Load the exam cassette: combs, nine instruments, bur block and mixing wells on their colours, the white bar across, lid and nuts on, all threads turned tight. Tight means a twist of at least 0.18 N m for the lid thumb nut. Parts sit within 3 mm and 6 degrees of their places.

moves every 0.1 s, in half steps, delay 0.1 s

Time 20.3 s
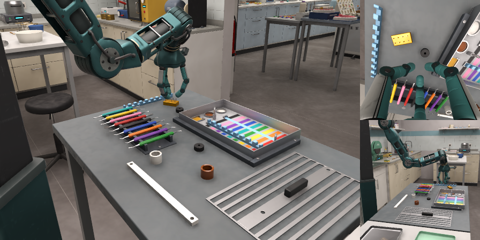C524 R487583488501600500549499413026t500479653i518510653m481511652e452538424

R421502571499484502500
R425504568499484502500
R440516552500488500500
R459532534502492501500
R479538517
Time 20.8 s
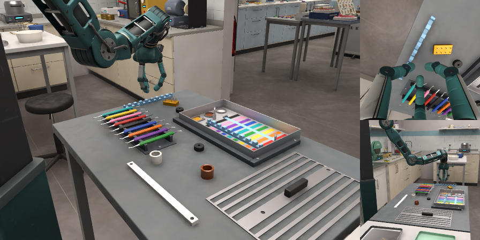C524 R469586504501600499560499420026t500479653i518510653m481511652e447535433

R493532506
R500520500
hold
R500502500500500500500
hold
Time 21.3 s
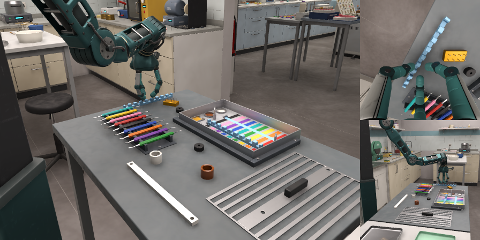C524 R467591506500600500561500421026t500479653i518510653m481511652e447535433

hold
R501508503
R502518505
R500522504
R499522502
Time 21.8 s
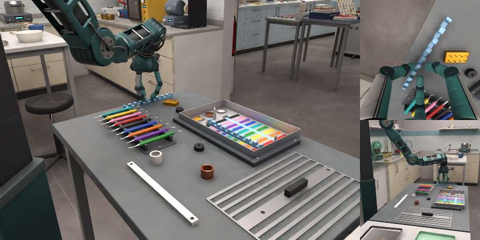C524 R467594506500600500561500421026t500479653i518510653m481511652e447535434

R500518500
R500514500
hold
hold
Rt500502500i498499500m501499500
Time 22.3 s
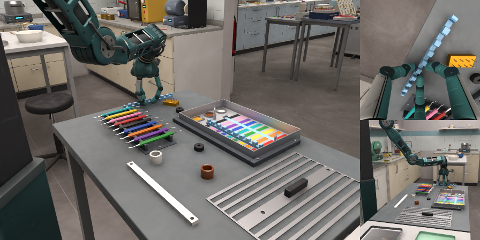C524 R467598507500600500561500421026t500479653i518510653m481511652e447535434

Rt500505500i495497500m504498500
Rt500505500
R500502500t500505500i495497500m504498500
Rt500505500i495497499m504498500
R500500500t500501500m504498500
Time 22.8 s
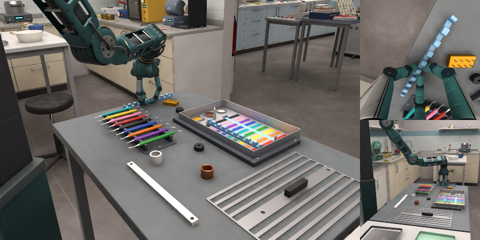C524 R467598507500600500561500421015t500484653i513508653m486508653e448535434

Rt500502499i497498499m501499500
Rt500505497i494496496m505497497
Rt500506497
Rt500506497i493496496m505497497
Rt500506498i495497498
hold
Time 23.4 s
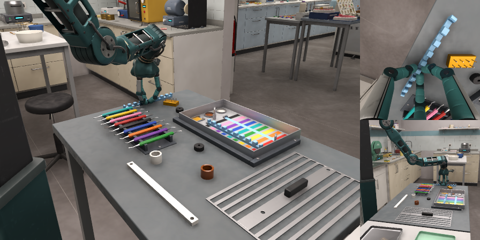C524 R467598507500600500561500421010t500485653i510506651m489507651e447535434

hold
R500488500
R500472500
R503448497
R509434493500504500500
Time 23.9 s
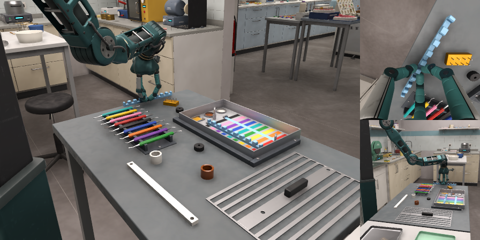C524 R467592506500600500561500421010t500485653i510506652m489506651e447535434

R534442478500518500500
R560460463499534502500
R580480447499546502500
R591492441500552500500
R596500439498554499500
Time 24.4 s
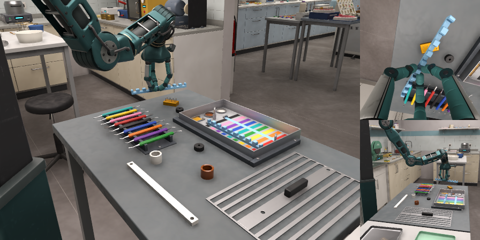C524 R483583496499600500534501406010t500485653i510506652m489506651e451537427

R596502439498554499500
R596500439501556498500i496497498m502498499
R594500438501556498500
R594500438498554499500
R594500438498552499500
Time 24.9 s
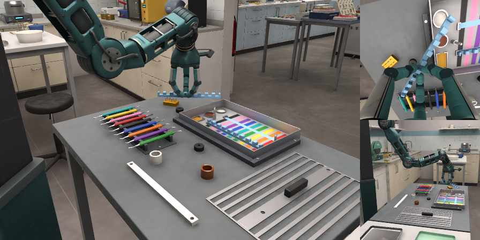C524 R508583480499600500485500401010t500485653i510506652m489507651e457538420

R596500439498554499500
R596500439498554499500
R595498441501552498500
R594500440501550498500
R592500440499548497500
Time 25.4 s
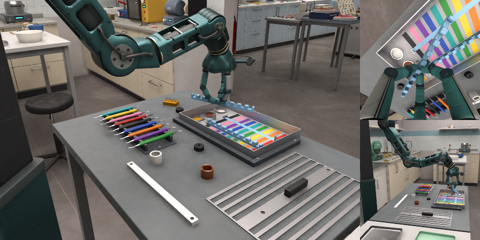C524 R532583464499600501441500419010t500485653i510506652m489507651e466535416

R586504443498546499500
R567520455498536499500
R548534471499524497500
R523538486501512498500
R507532494
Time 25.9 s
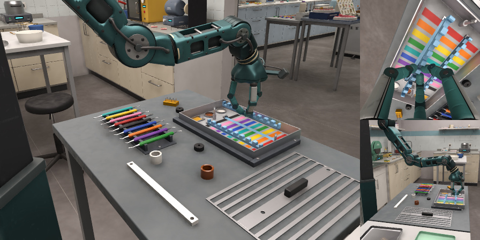C524 R548589454499600500421500439010t500485653i510506652m489507651e474530415

R500518500t500507497i496497498m502498499
Ri496497498m502497499
Ri496497498m502497499
Ri496497498m502497499
R498502499499500497500i496496498m502497499
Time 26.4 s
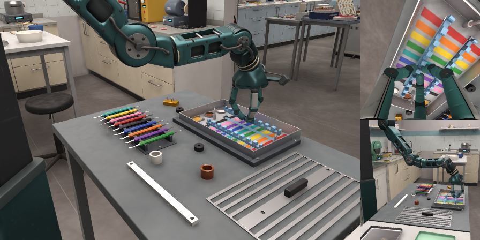C524 R548591454500600500421500439010t500485653i510506652m489507652e474530415

R499506497503502488500i496496498m501497499
R497510497507504479500i496496498m501497499
R494514493515504471500m501497499
R493514495519502471500i496497497m501497499
R495514496515500480500i496497497m501497499
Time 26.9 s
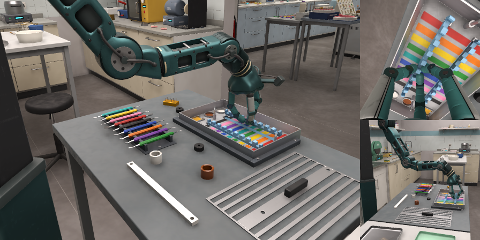C524 R548594453518598509421520441010t500485653i510506652m489507652e464538410

R498508499507500490500i496497498m501497499
R499506502i496497498m501497499
Ri496497498m501497499
R497504501502500501500i496497498m501497499
R498502499504500502500i496497498m501497499
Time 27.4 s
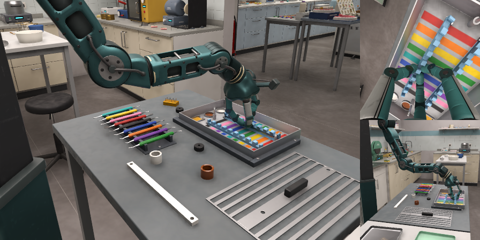C524 R548595453522597512422525442010t500485653i510506652m489507652e461540408

R496502498i496497498m501497499
R497502497499500502500i496496497m501497499
R498502499493500510500i496496498m501497499
R504502502486500518500i496496498m501497499
R507504505481500524500i496497498m501497499
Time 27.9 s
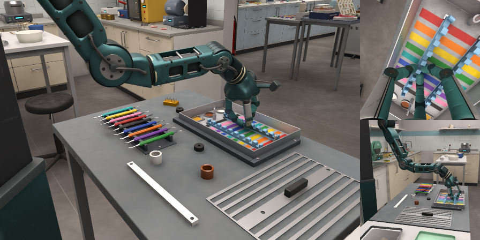C524 R547596453516598509421518441010t500485653i510506652m489507652e464538410

R508504506480500526500i496497498m501497499
R507502505482500522500i497497498m501497499
R505500504487500516500i497497498m501497499
R503500503492500508500i497497498m501497499
Ri497497498m501497499
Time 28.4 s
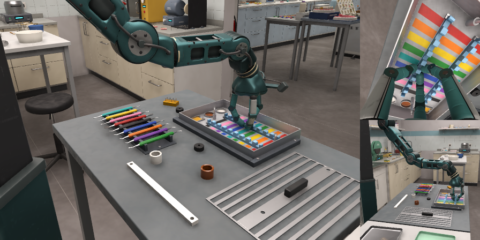C524 R548596453499600495420496441010t500485653i510506652m489507652e476528417

R500500500500500500500i496497498m501497499
Ri496497498m501497499
Rt500505498i497497498m501498499
Rt500502499i499499499m500499499
Rt500499500i501500500m499500500
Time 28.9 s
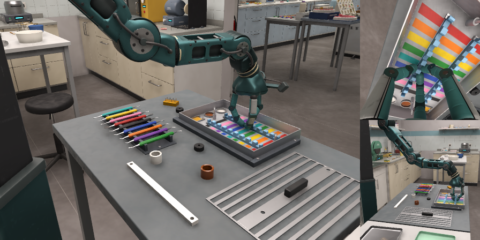C524 R548596453499600495420496441010t500485653i510506652m489507651e476528417

Rt500499500i501501500m499501500
Rt500498499i502501500m498501500
Rt500498499i503502500m497502500
Rt500496499i505503500m495503500
Rt500497500
Ri504503501m498501501
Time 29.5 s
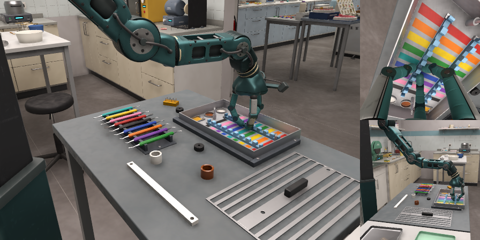C524 R548596453499600495420496441018t500480652i513508652m485509651e476528417

Ri502501501
hold
Ri501500500
R500498500t500501500
R500488500m499500500
R498474499
R496454500
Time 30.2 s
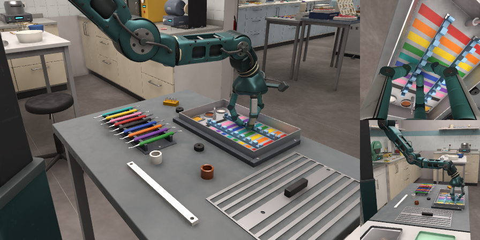C524 R548595453499600495420496441022t500480652i517510652m484509652e476528417

R485440500
R459446500500496500500
R428464499502492501500
R405484498502490501500
R396496498502488501500
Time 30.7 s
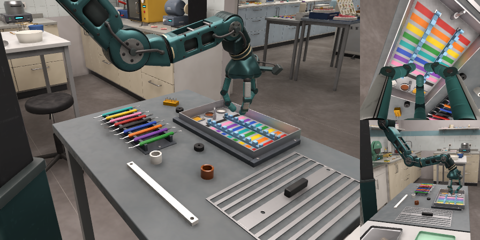C524 R538583453499600496422497438022t500480652i517510652m483510652e465537413

R392502499501486503500
R392502499501486503500
R392502499501484503500
R392502497502482501500
R392500497502482501500
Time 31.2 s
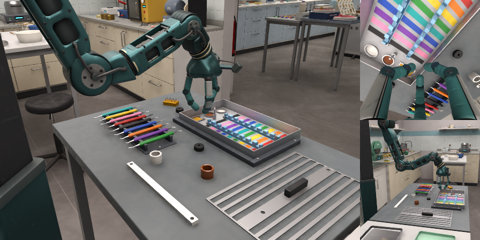C524 R510583453500600497430498428022t500480652i517510652m483510652e444546405

R392500497502480501500
R393500499501478503500
R393502499501476503500
R394502498502474501500
R397502497502472501500
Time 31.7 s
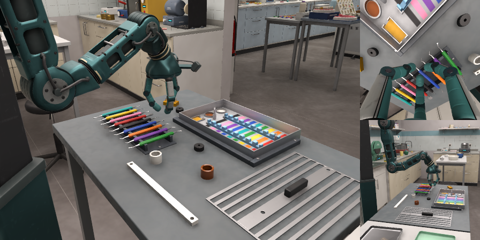C524 R482583453500600499446499416022t500480652i517510652m483510652e427549394

R411510499502474501500
R430518500502480501500
R459524500499488502500
R483526499499494502500
R498518499
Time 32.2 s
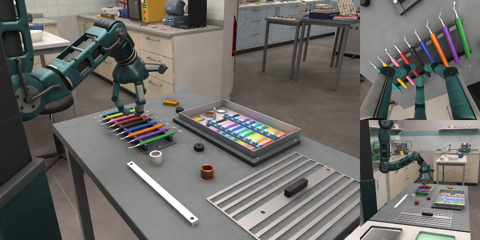C524 R464587453501600499462499408022t500480652i517510652m483510652e421549385

hold
hold
R500500500
R499502502
R501512503
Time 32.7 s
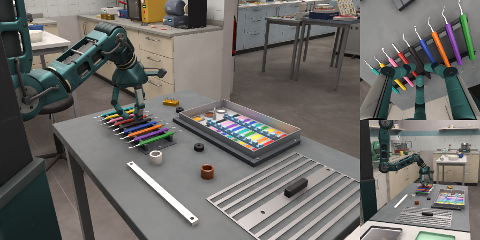C524 R464588452500600499462500408022t500480652i517510652m483510652e420549385

R504520502502500501500
R504524502
R502522501
R500516500
R498512499
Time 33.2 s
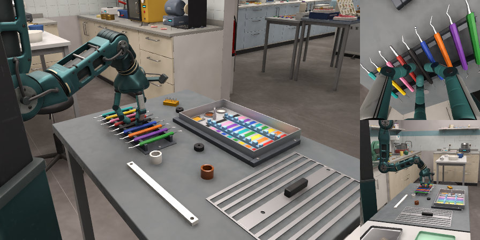C524 R465593453500600500462500408022t500480652i517510652m483510652e420549384

hold
hold
R500502500
Rt500505500i497498501m504498500
hold
Rt500505500i501501500m504498500
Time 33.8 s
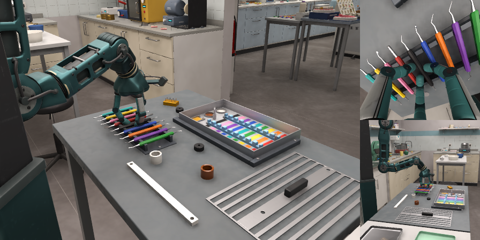C524 R464594453500600500462500408018t500483653i515509652m484509652e420548384

Rt500504500m504498500
Rt500503499i495497498m503498499
Ri495497499
Rt500502499i494496499
Rm502499498
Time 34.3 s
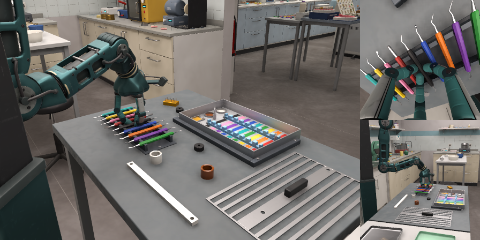C524 R464595453500600500462500408013t500486652i514508653m488507652e420548384

Rt500502499
hold
hold
R500488500
R500474500
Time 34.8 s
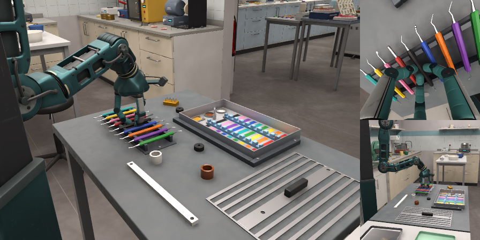C524 R464594453500600500462500408013t500486652i514508653m488507651e420548384

R504452502
R512438503
R538442508500504500500
R566458513500506500500
R590478519498506499500
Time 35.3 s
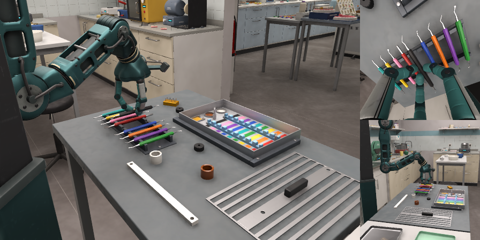C524 R469582454500600501460501408013t500486652i514508653m488507651e425549391

R602492522498506499500
R608498523
R609500521
R609500521
R609500521501498498500
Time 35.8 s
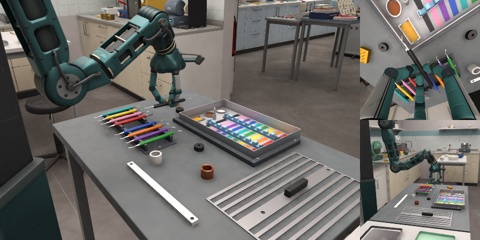C524 R496580459500600500457500410013t500486652i514508653m488507651e443546406

R606498522501496498500
R604500521500494500500
R596506520
R582516516501496498500
R554534511501496498500
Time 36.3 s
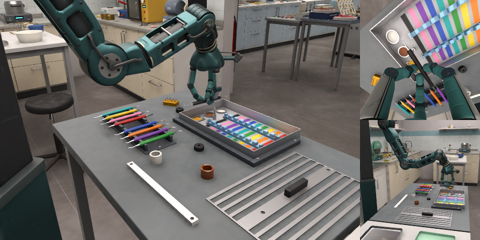C524 R523581464499600499460499408013t500486652i514508653m488507651e463537415

R528546506
R507544503
R500534500
R498520499
hold
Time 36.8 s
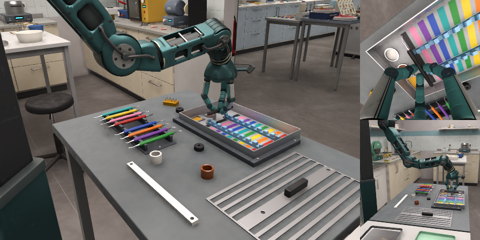C524 R528591465500600500462499408013t500486652i514508653m488507651e465536415

hold
hold
R499508502501498498500
R499518502502498496500
R500522500
